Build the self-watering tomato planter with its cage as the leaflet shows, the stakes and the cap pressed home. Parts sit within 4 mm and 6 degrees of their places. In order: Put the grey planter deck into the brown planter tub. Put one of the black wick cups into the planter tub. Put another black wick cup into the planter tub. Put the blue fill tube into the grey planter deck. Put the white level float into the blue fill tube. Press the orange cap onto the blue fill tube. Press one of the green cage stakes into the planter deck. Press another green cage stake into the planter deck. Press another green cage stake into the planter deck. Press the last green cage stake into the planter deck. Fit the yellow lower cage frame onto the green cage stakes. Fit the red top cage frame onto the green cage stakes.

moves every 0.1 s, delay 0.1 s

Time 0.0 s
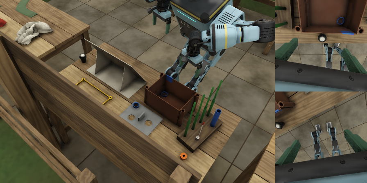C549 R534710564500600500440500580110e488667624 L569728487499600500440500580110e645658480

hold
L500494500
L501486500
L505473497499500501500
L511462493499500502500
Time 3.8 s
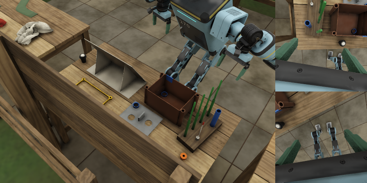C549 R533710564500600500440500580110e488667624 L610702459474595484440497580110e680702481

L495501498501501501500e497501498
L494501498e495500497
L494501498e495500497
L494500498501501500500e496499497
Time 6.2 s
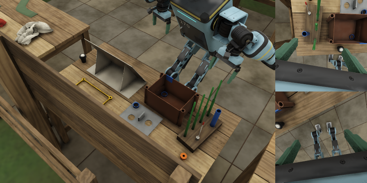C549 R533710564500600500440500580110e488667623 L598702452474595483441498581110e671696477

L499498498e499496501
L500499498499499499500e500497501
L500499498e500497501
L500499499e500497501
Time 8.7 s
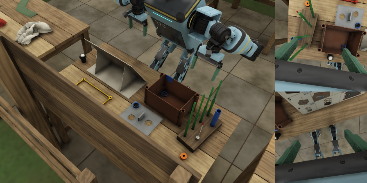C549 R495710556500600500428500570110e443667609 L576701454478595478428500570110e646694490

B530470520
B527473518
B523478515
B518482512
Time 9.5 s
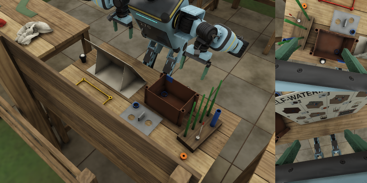C549 R475710549500600500423500563110e417667597 L564701454480595476423500564110e630694497

hold
hold
hold
hold
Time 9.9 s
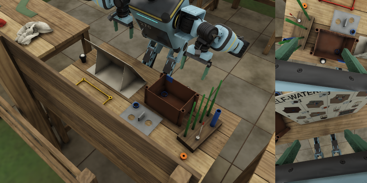C549 R476710549500600500423500563110e417667597 L565701454480595476423500564110e630694497

hold
L494507500501500499460
L487516500502500498460
L477527500504500497460
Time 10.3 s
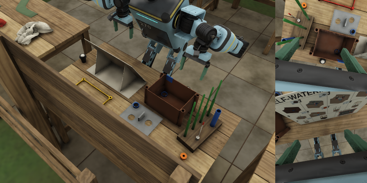C549 R476710549500600500423500563110e417667597 L564702454481595476423500564104e629694496

L469535500505500496460
L464541500506500495460
L464542499506500495469
L463543500506500495500
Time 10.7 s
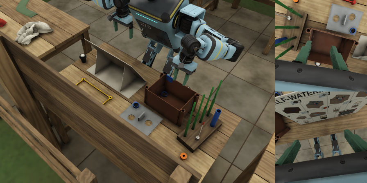C549 R476710549500600500423500563110e417667597 L552716454487598483423500564047e622695491

L463543500506500496500e470506484
L463543500506500496500
L464541500506500495500
L464542501506501495500
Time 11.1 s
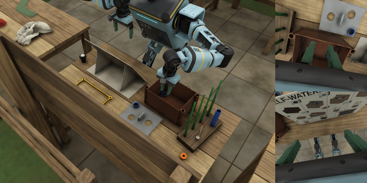C549 R476710549500600500423500563110e417668597 L534737453495600494423500564030e608698484

L463543500506500495500
L464542500506500495500
L463542501506500496500
L465540501505500496500e455514497
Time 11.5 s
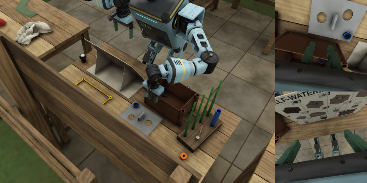C549 R476710549500600500423500563110e417668597 L518755453503600504423500564030e590705479

L467538501505500496500e455513500
L474529500504500497500
L482520500502500498500
L492510500
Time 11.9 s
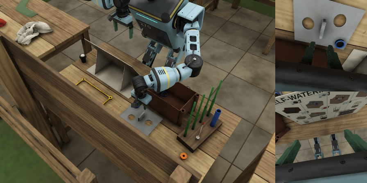C549 R475710549500600500423500563110e417667597 L505769453508599511423500564030e571711479

L498503500500500500500
hold
hold
L500505499
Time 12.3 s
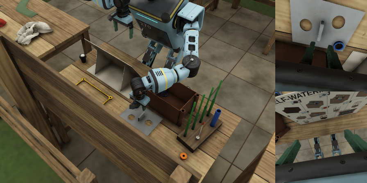C549 R476710549500600500423500563110e417667597 L504771453509599511423500564030e568712479

L500513498
L500524497
L501531495
L501534496
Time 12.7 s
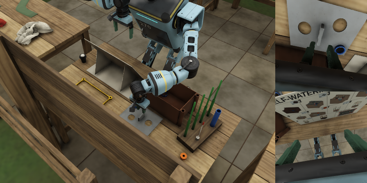C549 R476710549500600500423500563110e417667597 L504778452509599511423500564030e567715479

L501532498
L500525500
L500517500500499501500
L500509500
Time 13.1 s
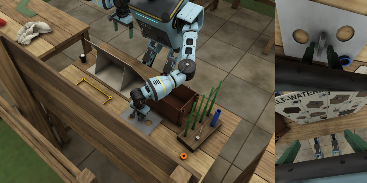C549 R476710549500600500423500563110e417667597 L504790451509599511423500563030e565721481

L500503500500500500500
hold
hold
L501500499500500500469
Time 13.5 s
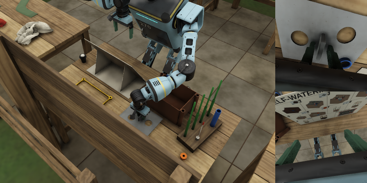C549 R476710549500600500423500563110e417667597 L504792451509599511422500563030e565722482

hold
L501500499
hold
hold
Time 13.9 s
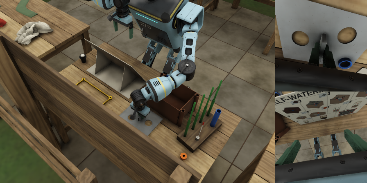C549 R476710549500600500423500563110e417667597 L504792451508599511422500563009e565722481

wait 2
L500490499e502492498
L500479499e504487496
L500463499e506482495
L500452500e507479495
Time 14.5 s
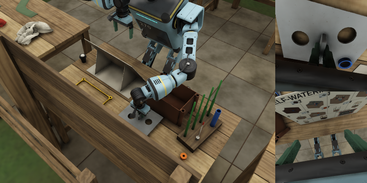C549 R476710549500600500423500563110e417667597 L504788450508599511422500563009e566719481

L499444499e505475495
L500443500e503475496
L502443501e504475497
L505445503e507476498
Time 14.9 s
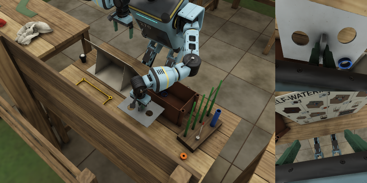C549 R476710549500600500423500563110e417667597 L505762451508599511423499563009e568709479

L515450510e518480498
L526459519500501500500e530484498
L537477526e543492500
L543493531501502499500e548499503
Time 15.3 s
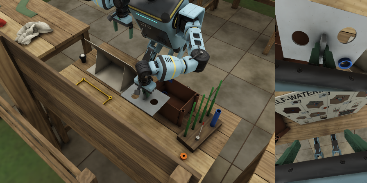C549 R476710549500600500423500563110e417667597 L513743457508599511423500564009e576701478

L545504532501502499500
L545510533
L544512532501501500500
L541512530501502500500
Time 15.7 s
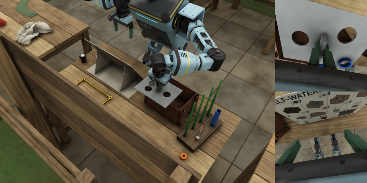C549 R476710549500600500423500563110e417668597 L532745471509599511425500566009e598701480

L532510524
L521507516500501499500
L511504508
hold
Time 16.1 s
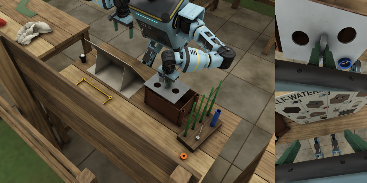C549 R476710549500600500423500563110e417668597 L544749480510599510426501567009e613703486

hold
hold
L505499496
L510499492501499500500
L513500490
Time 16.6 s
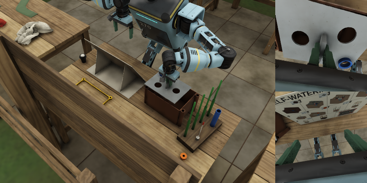C549 R476710549500600500423500563110e417667597 L545749479510599511426500567009e614703486

L513501490500499500500
L509506493
L505512497
L502515499
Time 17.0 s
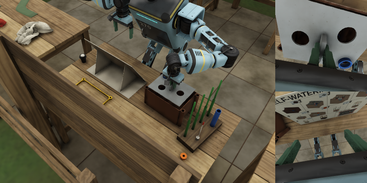C549 R476710549500600500423500563110e417667597 L550750475510599511425500566009e618703488

L500516500e502501501
L500519500e502502501
L500522500e500503500
L500529501
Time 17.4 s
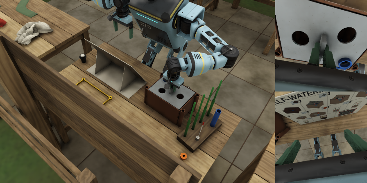C549 R476710549500600500423500563110e417667597 L550757475510599511425500566009e618704489

L500533501
L500534501
L500530500
L500522500
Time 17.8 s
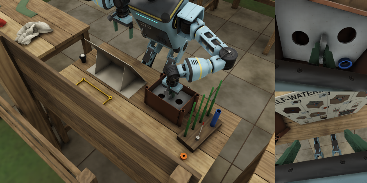C549 R476710549500600500423500563110e417667597 L551771475510599511425500566009e618707489

L500513500
L500506500
hold
L501502500500500499500
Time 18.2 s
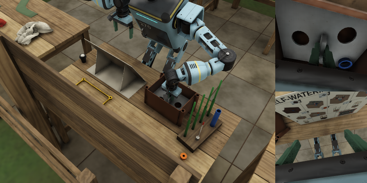C549 R476710549500600499423500563110e417667597 L550777475509599511425499566009e617709489

hold
L500500500500500500500
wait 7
L500500500500500500516
hold
hold
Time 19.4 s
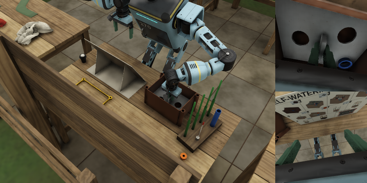C549 R476710549500600500423500563110e417667597 L550777475509599511425499566019e617709489

hold
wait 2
L501493500500500499532
L502484501
L506475504500502500500
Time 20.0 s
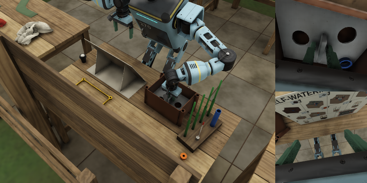C549 R476710549500600500423500563110e417667597 L550776475510599512425500566034e617709489

L512470509499505501500
L520467516498509503500
L528467523498513503500
L532469526498515503500
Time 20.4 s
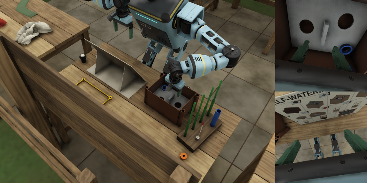C549 R476710549500600500423500563110e417667597 L555764479508599509430499571057e625705493

L532473527498515503500
L532487527498515503500
L530504526498514503500
L521525517499509502500
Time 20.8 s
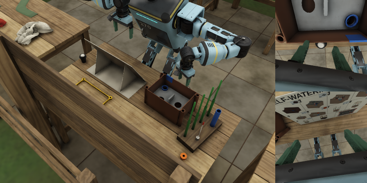C549 R476710549500600500423500563110e417667597 L569754491505600503448500585057e641699507

L511538509499505501500e509501512
L504535503500502501500
L500523500
L500512500
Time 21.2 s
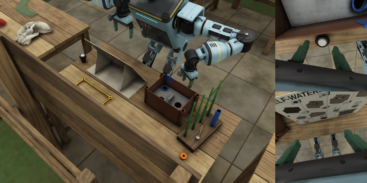C549 R476710549500600500423500563110e417667597 L575766496502600501456500590057e646698515

L500504501
hold
hold
hold
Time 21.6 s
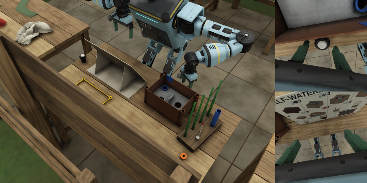C549 R476710549500600500423500563110e417667597 L575770496502600501456500590057e646698514

R500501500
Re500499500 L500501500e499497498
Re499496500 Le498493497
Le497491497
R500501500e500492502 Le498488495
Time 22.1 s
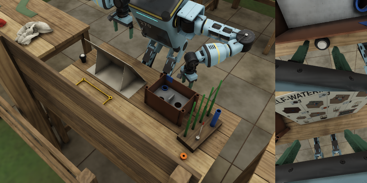C549 R476710549500600499423500563110e417667597 L575770496502600501456500590057e646697514

R500503500e500491502 Le497488495
Re500489502 Le496487495
R500501500e500490502 L500501500e496487494
Re500491502 L500502501e496488495
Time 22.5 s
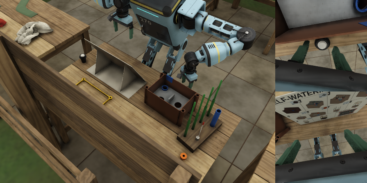C549 R476710549500600500423500563110e417663597 L575770496503600501456500590057e644692512

Re500491502 Le496489495
Re501489502 Le496488495
Re502488503 Le495487495
Re503488504 Le494486495
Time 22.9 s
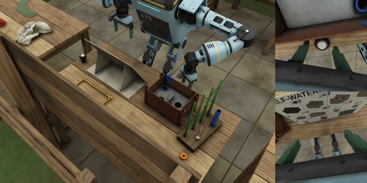C549 R476710549500600500423500563110e417658598 L575770496503600501456500590057e643686510

Re504486505 L500500501e494485494
Re506483506 Le492484494
R500500500e507483507 L500500500e492484495
Re506487506 Le493488496
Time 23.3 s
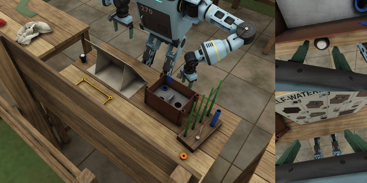C549 R476710549500600500423500564110e419652600 L575770496503600501456500590057e640680508

Re505492504 L500500501e496492498
R500500501 Le497496499
hold
hold
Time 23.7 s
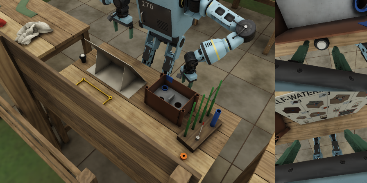C549 R476710549500600500423500563110e421647602 L575770496503600501456500590057e638676506

hold
R500498499
hold
hold
L504497503500502501500
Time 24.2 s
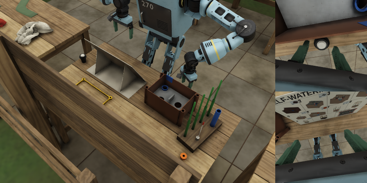C549 R476710549500600500423500564110e421647602 L575770496503600501456500590057e638676506

L507495506499504502500
L509494508499505502500
L509494508499505501500
L505496505500503501500
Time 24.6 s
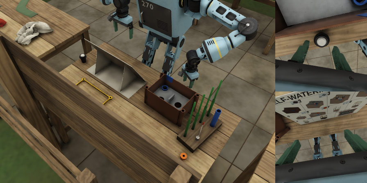C549 R476710549500600500423500564110e421647602 L577768498501600500460500592057e642674510

hold
L500500500
hold
L500501500
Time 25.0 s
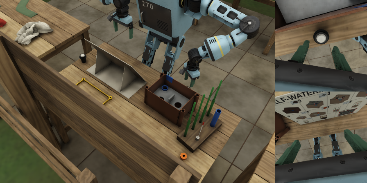C549 R476710549500600500423500564110e421647602 L579767500500600500462500593057e643674511

L500508500
L500517500
L500527501
L500533501
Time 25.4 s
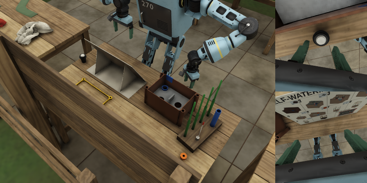C549 R476710549500600500423500564110e421647602 L579773500500600500462500593057e642675510

L500528501
L500520500
L500510500
L500503500
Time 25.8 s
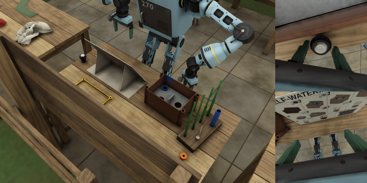C549 R476710549500600500423500564110e421647602 L579784500500600500462500593057e637679506

hold
hold
L499500500500500500479
hold
hold
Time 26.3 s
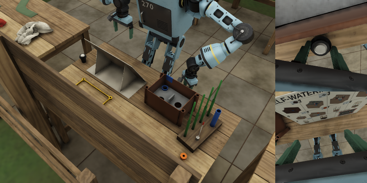C549 R476710549500600500423500564110e421647602 L579784500500600500462500593049e636679506

hold
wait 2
L501491500
L501481499
L500467499
